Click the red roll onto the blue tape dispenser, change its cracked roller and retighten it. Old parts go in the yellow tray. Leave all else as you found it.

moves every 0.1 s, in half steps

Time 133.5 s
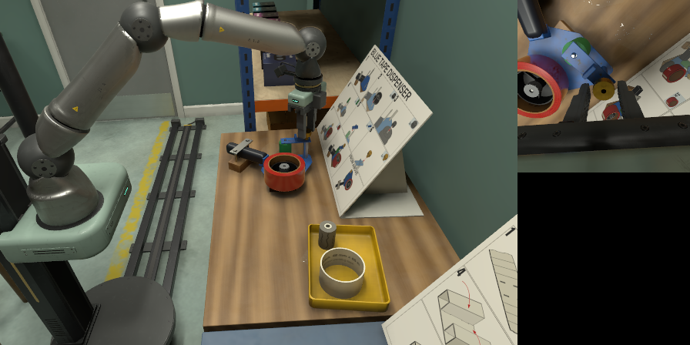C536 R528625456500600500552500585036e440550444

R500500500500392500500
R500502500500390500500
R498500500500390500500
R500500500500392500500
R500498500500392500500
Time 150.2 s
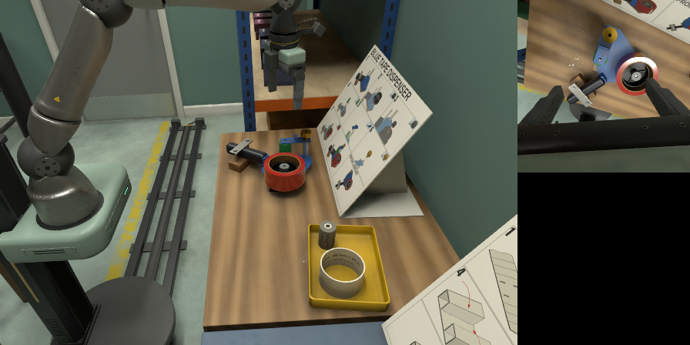C536 R513599453500600501546501411110e424537444

done
